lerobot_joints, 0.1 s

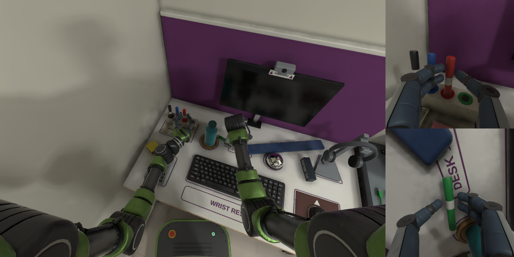R joints -6 8 91 -23 -73 -138, 554 -202 769, -8 5 -100, -82 56 10, 28, tips 0 -23 145, 12 22 146, -12 22 146. L joints -14 2 74 113 -33 -27, 661 44 854, 100 -7 0, -7 -100 0, 20, tips 0 19 146, 12 -18 146, -12 -18 146. Torso joints 607. Base. Head 0 57. Camera 104 0 1599, 54 0 -84, 0 -100 0
{"right_j1.pos": -6.2, "right_j2.pos": 8.0, "right_j3.pos": 91.0, "right_j4.pos": -22.6, "right_j5.pos": -72.6, "right_j6.pos": -138.0, "right_grip.pos": 22, "right_thumb_x.pos": 0.0, "right_thumb_y.pos": -22.6, "right_thumb_z.pos": 145.1, "right_index_x.pos": 11.5, "right_index_y.pos": 22.4, "right_index_z.pos": 146.4, "right_middle_x.pos": -11.5, "right_middle_y.pos": 22.5, "right_middle_z.pos": 146.4, "left_j1.pos": -14.0, "left_j2.pos": 1.9, "left_j3.pos": 73.8, "left_j4.pos": 113.4, "left_j5.pos": -33.0, "left_j6.pos": -27.2, "left_grip.pos": 16, "left_thumb_x.pos": 0.0, "left_thumb_y.pos": 19.1, "left_thumb_z.pos": 145.6, "left_index_x.pos": 11.5, "left_index_y.pos": -17.7, "left_index_z.pos": 146.5, "left_middle_x.pos": -11.5, "left_middle_y.pos": -17.6, "left_middle_z.pos": 146.4, "t1.pos": 607.1, "forward.pos": 0.0, "left.pos": 0.0, "turn_left.pos": 0.0, "pan.pos": 0.0, "tilt.pos": 57.1}

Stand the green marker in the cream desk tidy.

{"right_j1.pos": -6.2, "right_j2.pos": 7.9, "right_j3.pos": 90.6, "right_j4.pos": -22.5, "right_j5.pos": -72.3, "right_j6.pos": -137.9, "right_grip.pos": 16, "right_thumb_x.pos": 0.0, "right_thumb_y.pos": -18.6, "right_thumb_z.pos": 145.1, "right_index_x.pos": 11.5, "right_index_y.pos": 18.5, "right_index_z.pos": 146.4, "right_middle_x.pos": -11.5, "right_middle_y.pos": 18.5, "right_middle_z.pos": 146.4, "left_j1.pos": -14.6, "left_j2.pos": -0.9, "left_j3.pos": 76.9, "left_j4.pos": 113.4, "left_j5.pos": -32.4, "left_j6.pos": -27.1, "left_grip.pos": 20, "left_thumb_x.pos": 0.0, "left_thumb_y.pos": 21.2, "left_thumb_z.pos": 145.6, "left_index_x.pos": 11.5, "left_index_y.pos": -19.6, "left_index_z.pos": 146.5, "left_middle_x.pos": -11.5, "left_middle_y.pos": -19.5, "left_middle_z.pos": 146.4, "t1.pos": 606.8, "forward.pos": -0.1, "left.pos": -0.1, "turn_left.pos": 0.0, "pan.pos": 0.1, "tilt.pos": 57.0}
